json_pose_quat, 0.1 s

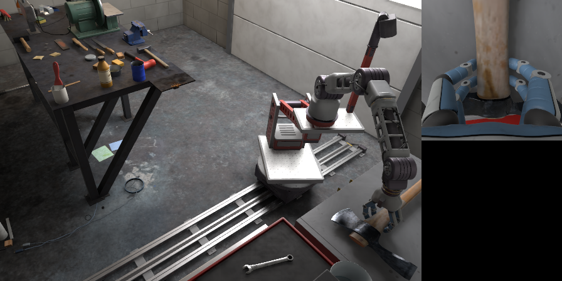R 1025 -10 58, 9 4 -100, 82 56 10, 47, tips 19 -29 146, 18 34 146, -18 37 147, -18 -32 146. Base. Camera 1746 -684 1054, -77 4 -64, 3 100 2
{"arm": {"position": [1.025, -0.010, 0.058], "rotation": [0.030, 0.469, 0.882, 0.040], "gripper": 0.047, "thumb": [0.019, -0.029, 0.146], "index": [0.018, 0.034, 0.146], "middle": [-0.018, 0.037, 0.147], "ring": [-0.018, -0.032, 0.146]}, "base": [0.000, 0.000, 0.000]}

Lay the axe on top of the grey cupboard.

{"arm": {"position": [1.030, -0.006, 0.061], "rotation": [0.034, 0.465, 0.884, 0.044], "gripper": 0.032, "thumb": [0.019, 0.000, 0.134], "index": [0.018, -0.011, 0.126], "middle": [-0.018, -0.007, 0.129], "ring": [-0.018, 0.011, 0.127]}}
